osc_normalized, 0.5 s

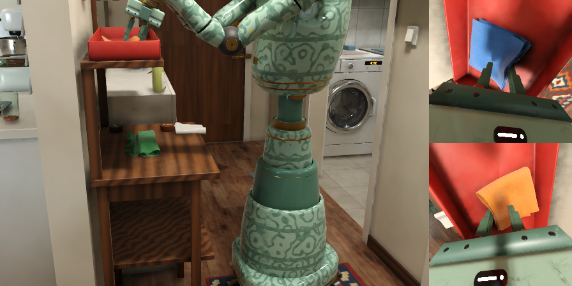R 585 -71 1182, 42 1 -91, 91 1 42, 34. L 590 183 1181, 42 1 -91, -91 -1 -42, 34. Base. Camera 609 1613 1324, -18 -93 -31, -98 19 0

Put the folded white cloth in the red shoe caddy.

[-0.066, 0.000, -0.003, 0.004, 0.011, 0.002, 0.27, -0.067, 0.002, -0.001, 0.000, 0.006, 0.000, 0.28, 0.000, 0.000, 0.000]
